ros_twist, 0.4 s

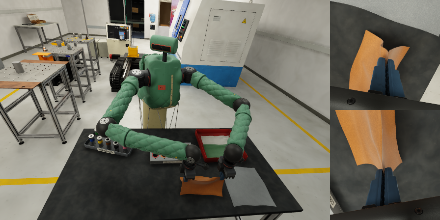R 880 -136 950, 0 0 -100, 97 -26 0, 2. L 934 68 951, 0 0 -100, 97 -25 0, 2. Base. Camera 1300 -473 1747, -77 32 -56, 34 94 7

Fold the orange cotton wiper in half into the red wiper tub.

right_twist: {linear: {x: -0.008, y: 0.016, z: 0.131}, angular: {x: 0.00, y: 0.00, z: 0.00}}
right_gripper: {position: 0.001}
left_twist: {linear: {x: -0.008, y: 0.016, z: 0.130}, angular: {x: 0.00, y: 0.00, z: 0.00}}
left_gripper: {position: 0.001}
cmd_vel: {linear: {x: 0.000, y: 0.000}, angular: {z: 0.000}}
